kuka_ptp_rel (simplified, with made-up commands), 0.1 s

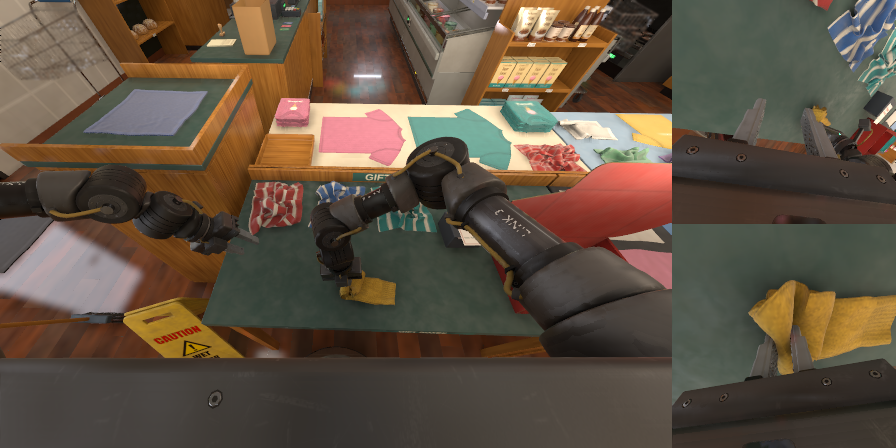R joints 80 -7 -120 96 -70 -11 14, 383 -27 829, 1 -13 -99, 0 -99 13, 16. L joints 93 60 -115 127 -40 -8 -10, 431 243 971, 17 -47 -87, 30 -81 50, 45. Torso joints 816. Base. Head 0 54. Camera 123 1 1501, 58 0 -81, 0 -100 0

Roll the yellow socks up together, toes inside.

R: PTP_REL {A1 0.35, A2 3.04, A3 0.96, A4 3.05, A5 2.11, A6 -1.55, A7 -0.86}
R: GRIP(13.9)
L: PTP_REL {A1 -0.02, A2 0.09, A3 -0.01, A4 -0.04, A5 0.04, A6 0.07, A7 -0.12}
